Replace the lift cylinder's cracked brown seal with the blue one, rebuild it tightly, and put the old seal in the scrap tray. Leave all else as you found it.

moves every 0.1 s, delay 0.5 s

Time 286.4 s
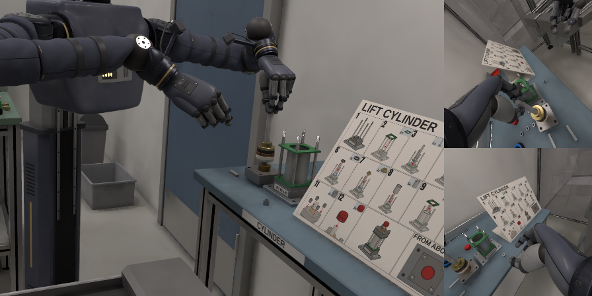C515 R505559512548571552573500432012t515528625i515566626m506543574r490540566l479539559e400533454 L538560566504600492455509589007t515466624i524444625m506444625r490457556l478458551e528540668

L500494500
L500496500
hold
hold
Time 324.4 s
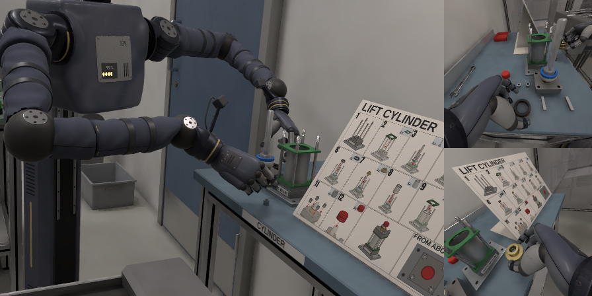C515 R534594519558561553567500426024t515520625i516572625m506545563r490543556l478541551e421564468 L547598596466587464427500568041t515492624i515415625m506457574r490459566l478461560e507533695

L500512500
L500508500
L499505500
hold
L500501500
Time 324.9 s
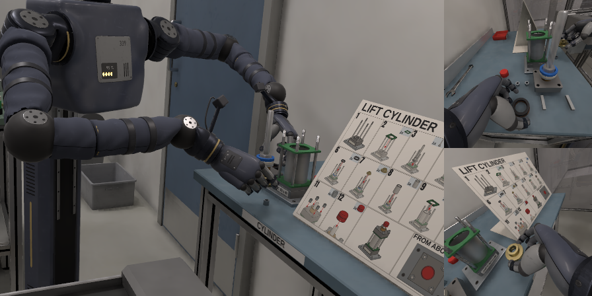C515 R534594519558561553567500426024t515520625i516572625m506545563r490543556l478541551e421564468 L547602595466587464427500568041t515492624i515415625m506457574r490459566l478461560e508534695

hold
hold
Lt500496500i500504500
Li500505500
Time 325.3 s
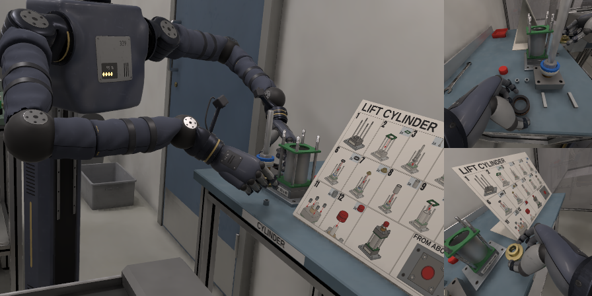C515 R534594519558561553567500426024t515520625i516572625m506545563r490543556l478541551e421564468 L547605595466587464427500568041t515492624i515415625m506457574r490459566l478461560e508536694

Lt500496500i500505500
Lt500496500i500505500
Li500505500
Lt500497500i500505500
Lt500496500i500505500
Lt500496500i500505500
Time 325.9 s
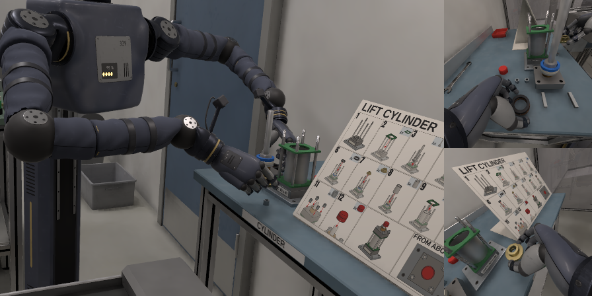C515 R534594519558561553567500426024t515520625i516572625m506545563r490543556l478541551e421564468 L547605595466587464427500568036t515489624i515418625m506457574r490459566l478461560e509536694

Lt500496500i500505500
Lt500499500i500502500
Lt500495499i500505499m500500498r500500499l501500499
Lt500493499i500507499m500500497r500500497l501499497
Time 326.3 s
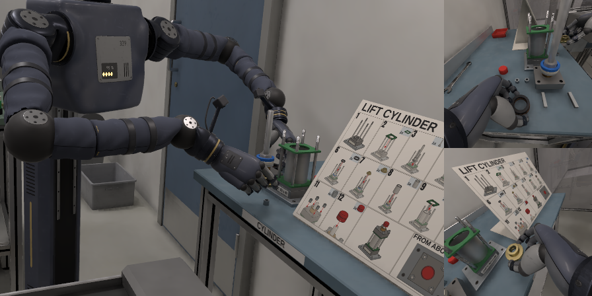C515 R534594519558561553567500426024t515520625i516572625m506545563r490543556l478541551e421564468 L547605595466587464427500568030t515485624i515424625m506457574r490459566l478461560e509536694

Lt500492499i500508499m500500497
Lt500492499i501508499m500500497r500500497l501500497
Lm500500497r500500497l500500498
Lm500500497l500500498
Lm500500497r500500497l500499498
L500498500
